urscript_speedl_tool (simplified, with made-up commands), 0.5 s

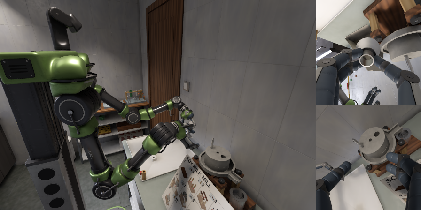R 175 423 633, 73 61 30, 0 44 -90, 62, tips 0 -40 145, 12 39 146, -12 39 146. L 201 528 879, -2 72 -69, 94 -21 -25, 15, tips 0 16 144, 12 -17 146, -12 -16 146. Base. Camera 805, 0 36 93, 100 1 0

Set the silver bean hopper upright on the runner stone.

right: speedl(in_tool([-0.016, -0.004, -0.032, 0.33, -0.64, 0.32]), a=5)
right: rq_move(128)
right: set_thumb([0.000, 0.000, 0.000])
right: set_index([0.000, 0.000, 0.000])
right: set_middle([0.000, 0.000, 0.000])
left: speedl(in_tool([-0.133, 0.004, 0.023, -0.32, -1.04, 0.05]), a=5)
left: rq_move(254)
left: set_thumb([0.000, 0.000, 0.000])
left: set_index([0.000, 0.000, 0.000])
left: set_middle([0.000, 0.000, 0.000])
set_base([0.000, 0.000, 0.000])
